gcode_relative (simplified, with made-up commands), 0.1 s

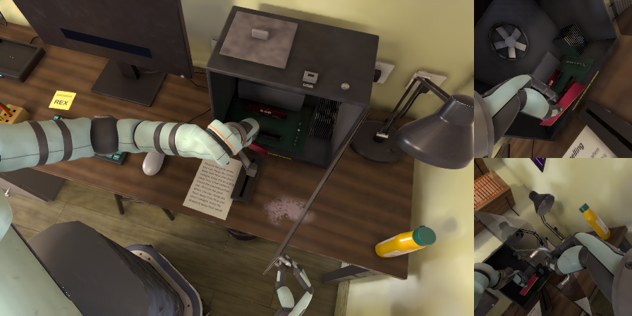R 418 -262 174, 47 88 4, 88 -47 0, 0, tips 13 40 102, 18 43 106, 4 35 102. L 600 -16 94, 9 5 -99, -98 -19 -10, 3, tips 12 -32 104, 18 -46 105, 3 -48 105. Camera 304 -248 789, 31 29 -90, 68 -74 0

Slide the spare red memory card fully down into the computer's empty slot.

T2 G91 G1 X14.1 Y1.6 Z1.2 A0.2 B-0.2 C3.6 S0.4
